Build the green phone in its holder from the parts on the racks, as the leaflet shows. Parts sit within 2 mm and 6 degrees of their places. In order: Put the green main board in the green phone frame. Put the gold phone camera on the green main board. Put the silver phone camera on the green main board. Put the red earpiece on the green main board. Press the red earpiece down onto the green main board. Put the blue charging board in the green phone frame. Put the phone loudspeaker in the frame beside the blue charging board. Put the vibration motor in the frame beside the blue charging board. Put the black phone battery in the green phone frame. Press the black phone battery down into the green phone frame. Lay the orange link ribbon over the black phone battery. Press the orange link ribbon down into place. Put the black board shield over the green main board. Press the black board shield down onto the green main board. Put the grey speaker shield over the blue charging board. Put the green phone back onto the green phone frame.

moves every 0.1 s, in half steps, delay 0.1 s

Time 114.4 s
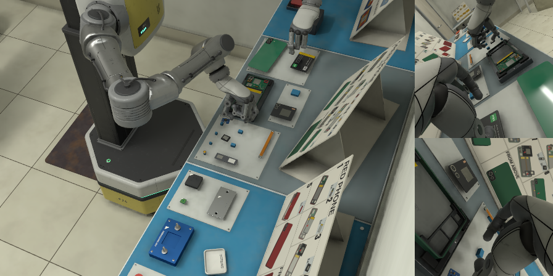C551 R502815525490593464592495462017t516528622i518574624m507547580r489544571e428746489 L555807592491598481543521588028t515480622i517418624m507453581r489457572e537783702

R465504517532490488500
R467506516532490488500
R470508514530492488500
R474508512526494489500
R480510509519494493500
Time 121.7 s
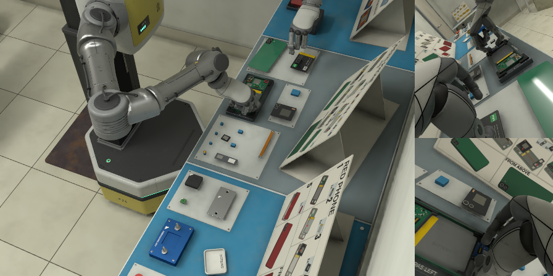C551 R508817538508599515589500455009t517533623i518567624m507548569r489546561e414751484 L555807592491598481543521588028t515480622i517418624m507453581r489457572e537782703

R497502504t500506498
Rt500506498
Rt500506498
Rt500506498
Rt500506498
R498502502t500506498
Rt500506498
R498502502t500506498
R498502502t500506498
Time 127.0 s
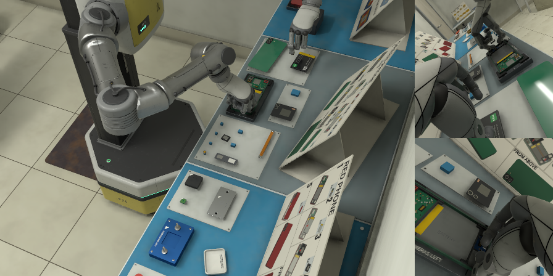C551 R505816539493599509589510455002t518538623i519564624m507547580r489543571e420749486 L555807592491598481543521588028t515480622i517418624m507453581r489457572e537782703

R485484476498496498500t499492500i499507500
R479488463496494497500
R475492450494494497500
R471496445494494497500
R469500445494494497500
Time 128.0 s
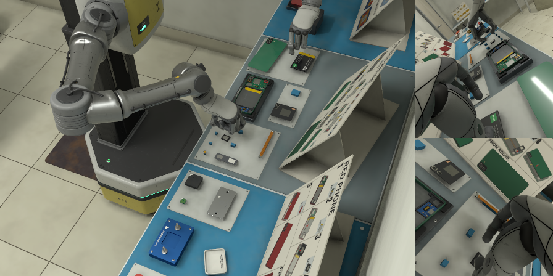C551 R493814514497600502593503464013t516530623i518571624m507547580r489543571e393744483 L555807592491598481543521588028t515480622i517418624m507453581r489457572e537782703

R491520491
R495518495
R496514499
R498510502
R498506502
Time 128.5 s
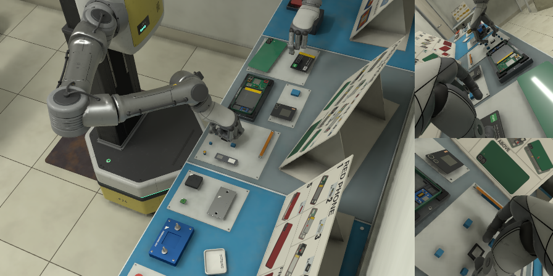C551 R492819512497600501593503464013t516530623i518571624m507547580r489543571e390745483 L555807592491598481543521588028t515480622i517418624m507453581r489457572e537782703

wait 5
R499500504
hold
hold
hold
R498504502
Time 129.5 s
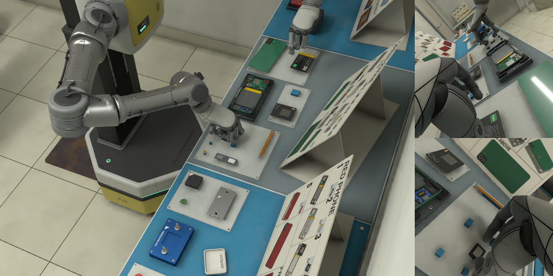C551 R492819512497600501593503464013t516530623i518571624m507547580r489543571e390745483 L555807592491598481543521588028t515480622i517418624m507453581r489457572e537782703

R498508502
R497508504
R497506504
R498504502
R498504502
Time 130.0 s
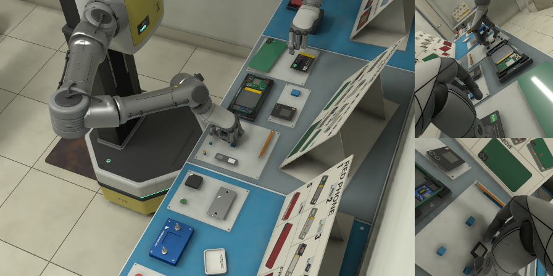C551 R492821512497600501593503464013t516530623i518571624m507547580r489543571e391746482 L555807592491598481543521588028t515480622i517418624m507453581r489457572e537782703

hold
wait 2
Rt501504500i500496500
Rt501506500i500494500
Rt501506500i501494500
Rt500502499i500498499
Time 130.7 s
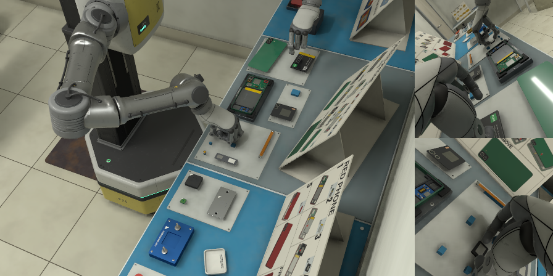C551 R492821512497600501593503464009t517533623i518568624m507547580r489543571e391746482 L555807592491598481543521588028t515480622i517418624m507453581r489457572e537782703

Rt501505498i501496497m500500499r500500499
Rt501506497i501494497m500500496r500500497
Ri501495498
Rm500500496r500500497
Rm500500497r500500497
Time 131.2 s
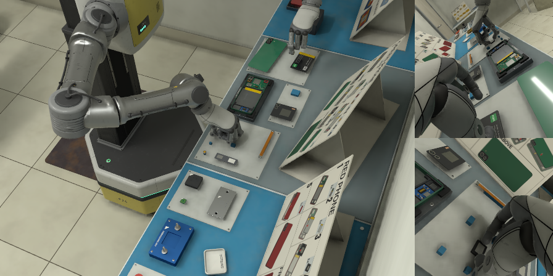C551 R492821512498600501593503464007t517533622i518567623m507547577r489543569e391746482 L555807592491598481543521588028t515480622i517418624m507453581r489457572e537782702

Rm500500497r500500497
Rm500500497r500501497
R498500502
R498498502m500500497r500501498
R498494502
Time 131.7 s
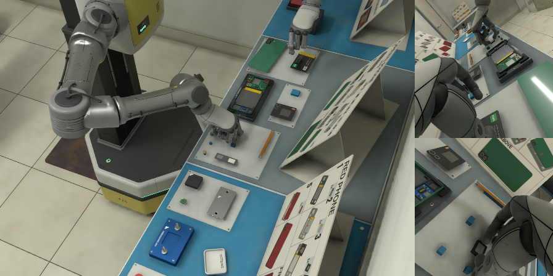C551 R492821512497600501593503464007t517533622i518567623m507547572r489544564e390746482 L555807592491598481543521588028t515480622i517418624m507453581r489457572e537782702

R498490502m500501498r500501498
R497488504
R497486504
R497486504
hold
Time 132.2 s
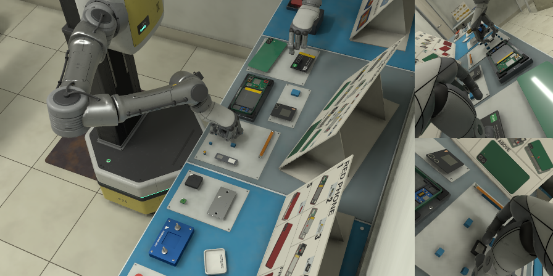C551 R492818512498600501593503464008t517534622i518567624m507548569r489545562e390745483 L555807592491598481543521588028t515480622i517418624m507453581r489457572e537782703

hold
hold
hold
R498496502
R499490504
R501486508
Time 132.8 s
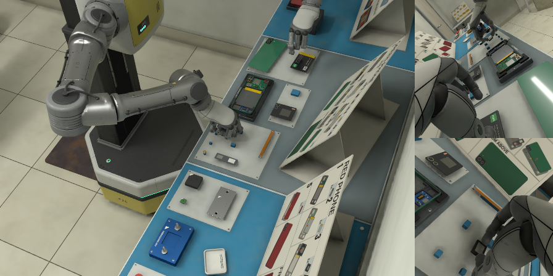C551 R492817512498600501593503464008t517534622i518567624m507548569r489545562e390744483 L555807592491598481543521588028t515480622i517418624m507453581r489457572e537782703

R502484514
R505484521e543506498
R508486527502500500500
R511490538502500502500
R513494548502498502500
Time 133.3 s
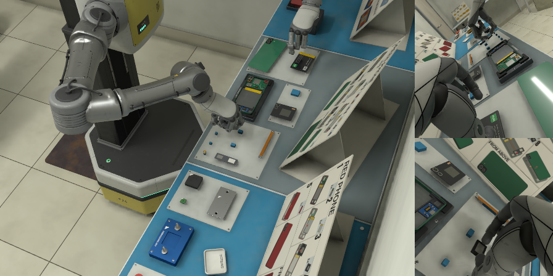C551 R494813517497600502593503464008t517534622i518567624m507548569r489545562e392743483 L555807592491598481543521588028t515480622i517418624m507453581r489457572e536782703

R517496553503498505500
R516498555
R516502555502498502500
R515506553504498503500
R512506544504500503500
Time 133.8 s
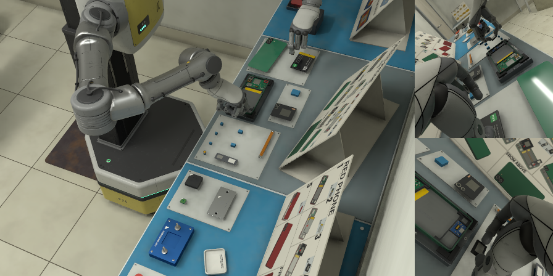C551 R498812531494600504594507466008t517534622i518567624m507548569r489545562e406745483 L555807592491598481543521588028t515480622i517418624m507453581r489457572e536782702

R509506534502500502500
R508508527
R505508523
R503508519
R502508512
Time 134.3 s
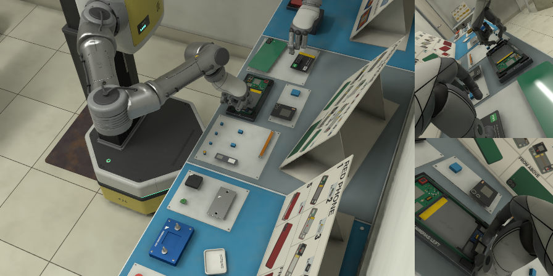C551 R501814538493600505594509466008t517534622i518567624m507548569r489545562e415748485 L555807592491598481543521588028t515480622i517418624m507453581r489457572e536782703

R501508508
hold
R497504504
hold
hold
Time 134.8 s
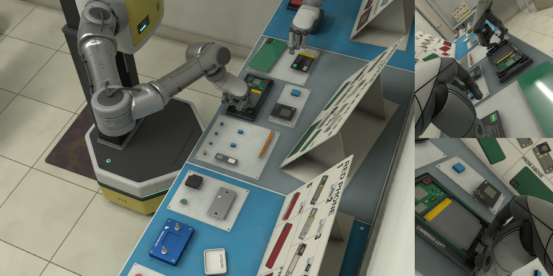C551 R502816540493600505594509466008t517534622i518567624m507548569r489545562e417749485 L555807592491598481543521588028t515480622i517418624m507453581r489457572e536782703

R498500502
hold
hold
R495502503
R495504503
R496504501
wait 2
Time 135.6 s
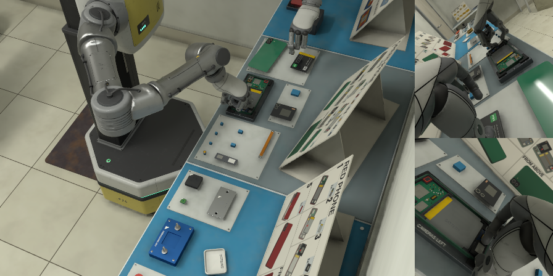C551 R501816540493600505594509466008t517534622i518567624m507548569r489545562e417749485 L555807592491598481543521588028t515480622i517418624m507453581r489457572e536782703

hold
R499502504
R499504504t501505499i501494497
R498504502
R498504502
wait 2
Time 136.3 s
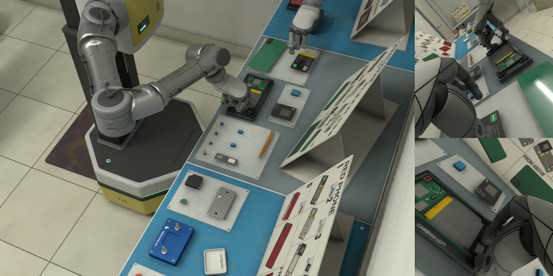C551 R502817540493600505594509466008t517533622i519567623m507548569r489545562e417750485 L555807592491598481543521588028t515480622i517418624m507453581r489457572e536782703

hold
Rt500503499i500497499
Rt500500499i500499500
Rt500499500i500501500
Rt500499500
Rt500498500i500502500
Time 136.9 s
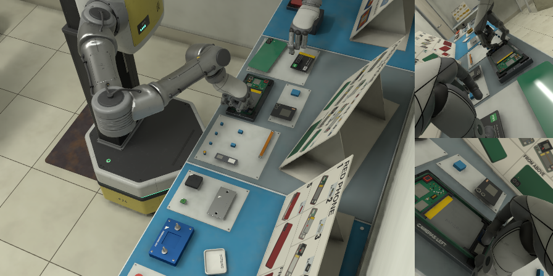C551 R502817540493600505594509466009t517533622i518567623m507548569r489545562e417750485 L555807592491598481543521588028t515480622i517418624m507453581r489457572e536782703

Ri500502500m500499505r500499504
Rm500499507r500499506
Rm500499508r500498507
Ri499501500m500500505r500499505
Rm500500503
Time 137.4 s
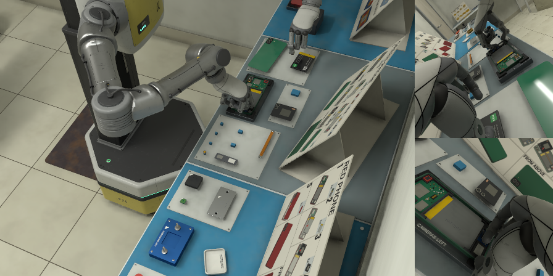C551 R502817540493600505594509466011t516531622i518569623m507547577r489544569e417750485 L555807592491598481543521588028t515480622i517418624m507453581r489457572e536782703

Rm500500502r500500502
R497498504e518504504
R495496503
R493494505
R487494508
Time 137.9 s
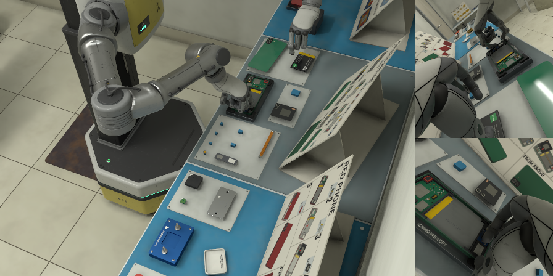C551 R501817540493600505594509466011t516531622i518570623m507546580r489543571e417748485 L555807592491598481543521588028t515480622i517418624m507453581r489457572e537782703

R482496512
R480500511
R484504510
R491506507
R495508503
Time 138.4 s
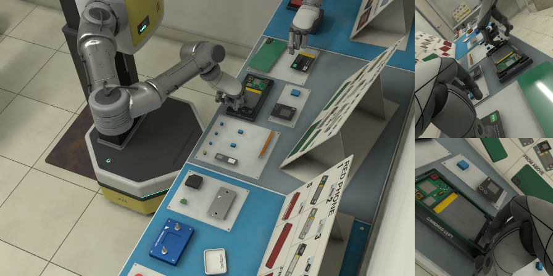C551 R498816542493600505594508466011t516531622i518570623m507546580r489543571e416748485 L555807592491598481543521588028t515480622i517418624m507453581r489457572e537782703

R497508504
R497506504
Ri500500501
R496506501
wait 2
R496500501i499501502
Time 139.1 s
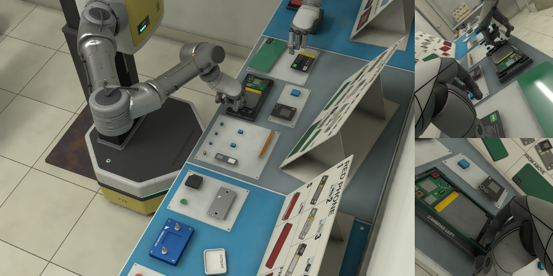C551 R498817542493600505594508466011t516531622i518569623m507547580r489543571e416748485 L555807592491598481543521588028t515480622i517418624m507453581r489457572e537782703

R496496501i499502502
R494490497
R491486491t500501500i500498500
R487486480498502498500t501505500i501494499
R480486469
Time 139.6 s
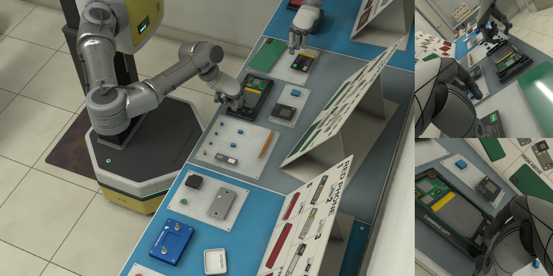C551 R496815540493600505594508466010t517531622i518570624m507547580r489543571e414747484 L555807592491598481543521588028t515480622i517418624m507453581r489457572e537782702

R471490451497504495500t500501500i500499499
R464492438497506493500t500503499i500496498m500500499r500500499
R461496432497506493500t500501500i500499500m500501500r500500501
R459498430495506493500t500502500i500498500r501500500
R459500430495506493500t500504499i500497499m500500498r500501497
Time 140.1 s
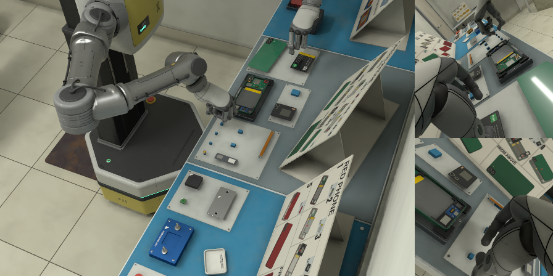C551 R488813524498600502592502461003t517536622i519565623m507547579r489543571e395743483 L555807592491598481543521588028t515480622i517418624m507453581r489457572e537782703

R461500432495504493500t500500501i500500501m499500501r500501500
R461504432495504491500t500499501i500501501r500500501
R463506434495506491500
R469508445497506495500
R476510458499504496500
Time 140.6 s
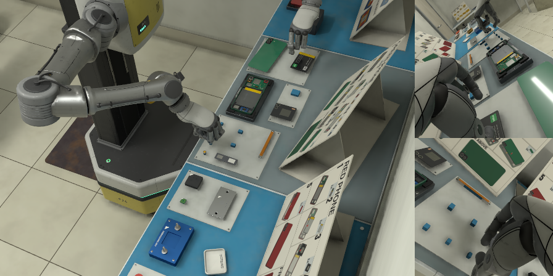C551 R478813505505600498590494457003t517537623i519565624m506547580r490544571e373738486 L554807592491598481543521588028t515480622i517418624m507453581r489457572e537782702

R484512471498502498500
R488512482
R491510489
R495510495
R496510499
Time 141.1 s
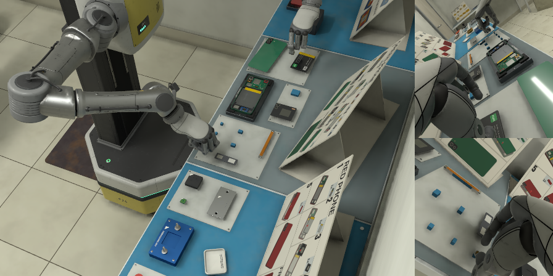C551 R475816498506600497590493456003t517536623i519565624m506547580r490544571e367736488 L555807592491598481543521588028t515480622i517418624m507453581r489457572e537782702

R498508502
hold
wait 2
R500502502
R502506502
R500508502
